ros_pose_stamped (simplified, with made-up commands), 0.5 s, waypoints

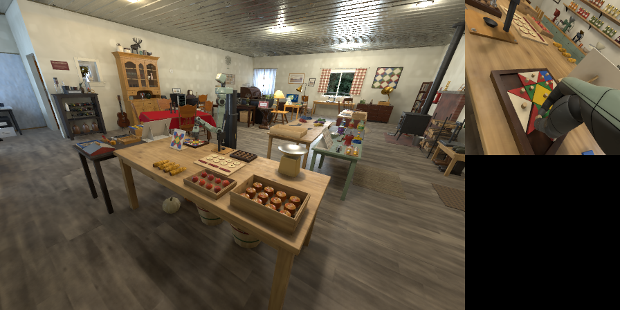R 458 -100 51, 0 0 -100, 86 51 0, 0, tips 20 43 148, 21 70 150, 8 53 81, -14 49 72. Base. Camera 2026 1592 756, -76 -53 -38, -58 81 3
pose: {position: {x: 0.4575, y: -0.1002, z: 0.0507}, orientation: {x: 0.495, y: 0.869, z: 0.000, w: 0.003}}
gripper: {position: 0.0000}
thumb: {thumb_x: 0.0199, thumb_y: 0.0427, thumb_z: 0.1484}
index: {index_x: 0.0214, index_y: 0.0698, index_z: 0.1499}
middle: {middle_x: 0.0083, middle_y: 0.0529, middle_z: 0.0815}
ring: {ring_x: -0.0136, ring_y: 0.0495, ring_z: 0.0722}
base: {forward: 0.0000, left: 0.0000, turn_left: 0.000}

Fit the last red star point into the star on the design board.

pose: {position: {x: 0.4579, y: -0.0939, z: 0.0462}, orientation: {x: 0.495, y: 0.869, z: 0.000, w: 0.004}}
thumb: {thumb_x: 0.0204, thumb_y: 0.0473, thumb_z: 0.1470}
index: {index_x: 0.0222, index_y: 0.0664, index_z: 0.1485}
middle: {middle_x: 0.0082, middle_y: 0.0529, middle_z: 0.0816}
ring: {ring_x: -0.0136, ring_y: 0.0495, ring_z: 0.0723}
base: {forward: -0.0002, left: 0.0000, turn_left: 0.000}
